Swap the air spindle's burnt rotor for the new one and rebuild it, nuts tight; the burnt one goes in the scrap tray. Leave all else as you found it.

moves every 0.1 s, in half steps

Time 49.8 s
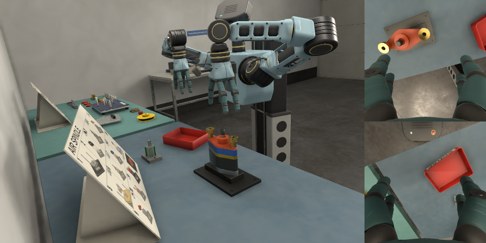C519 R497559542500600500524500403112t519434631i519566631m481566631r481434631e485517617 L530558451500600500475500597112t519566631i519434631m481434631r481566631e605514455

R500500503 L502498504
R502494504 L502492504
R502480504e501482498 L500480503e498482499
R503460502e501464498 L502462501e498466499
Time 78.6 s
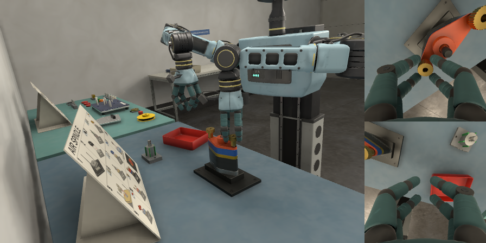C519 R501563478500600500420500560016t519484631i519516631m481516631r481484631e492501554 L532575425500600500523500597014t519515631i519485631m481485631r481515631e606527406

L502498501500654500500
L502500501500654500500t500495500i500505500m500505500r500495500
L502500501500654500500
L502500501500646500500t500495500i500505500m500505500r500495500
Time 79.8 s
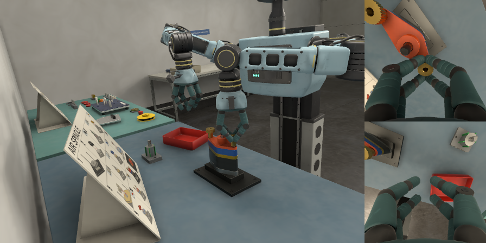C519 R501563478500600500420500560016t519484631i519516631m481516631r481484631e492501554 L532575425500600500599500490000t519506630i519493630m481495630r481505630e606528406

L503496502500382500500t499492497i500513494m500511495
L503496502500358500500t499492496i500514493m500511494r500489494
L503496502500350500500t499490495i500516492m500513493r500487493
L502496504500346500500t499489495i500518491m500515492r500485492
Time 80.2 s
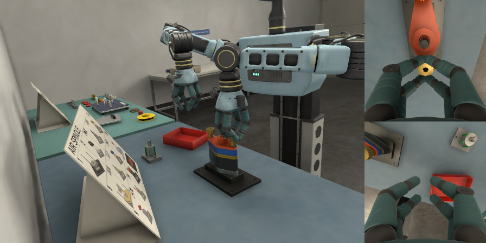C519 R501563478500600500420500560016t519484631i519516631m481516631r481484631e492500554 L532575425500600500581499559000t519506630i519493630m481496629r481504629e606527406

L500496503497346500500
L500496503497344500500e496494502
L500496503498344499500
L500496503500344500500
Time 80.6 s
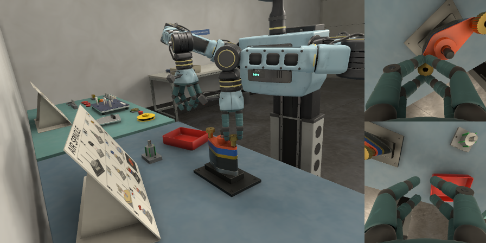C519 R502563478500600500420500560016t519484631i519516631m481516631r481484631e492501554 L532575425500600500504500600000t519506630i519494630m481497629r481504629e606527406

L500496503500346500500
L500496503499346502500
L500496503499346502500
L502496501500344500500e496492502
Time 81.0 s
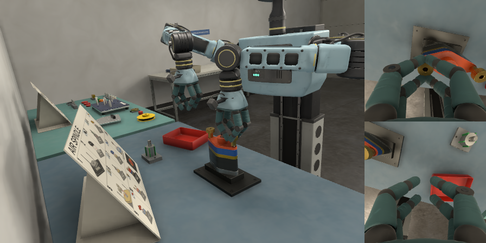C519 R501563478500600500420500560016t519484631i519516631m481516631r481484631e492501554 L532575425500600500425500566000t519506630i519493630m481496630r481504629e606527406

L500496500500344500500
L500496500500344500500
L500496500500346500500
L500498500500346500500
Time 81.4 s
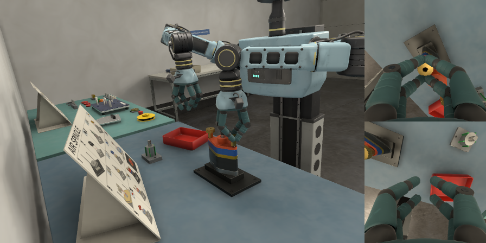C519 R501563478500600500420500560016t519484631i519516631m481516631r481484631e492501554 L532575425500600500402500482000t519506630i519493631m481496630r481504629e606526406

L502498501500346500500
L502496501500344500500
L502496501500344500500
L502496501500344500500
